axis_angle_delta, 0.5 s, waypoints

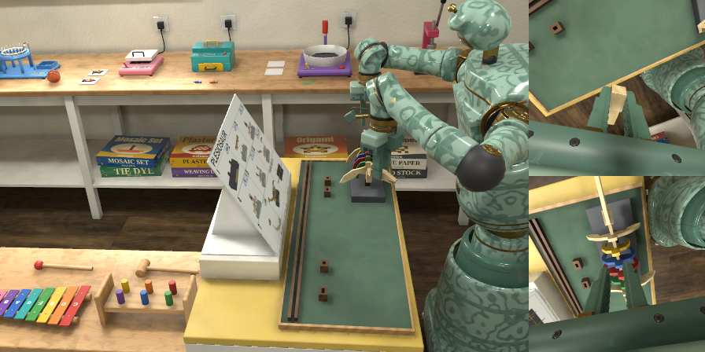R 430 -85 201, -1 5 -100, -100 -2 1, 18. L 414 299 235, -1 0 -100, -63 -78 0, 18. Base. Camera 516 1536 927, 13 -86 -49, -99 -12 -5

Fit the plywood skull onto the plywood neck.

right position: 0.0 0.0 0.0; rotation: 0.99 -0.13 -0.02 0.1
left position: 0.9 -8.8 0.0; rotation: -0.02 0.00 -1.00 33.7; gripper: 0.0
base: 0.0 0.0 0.0
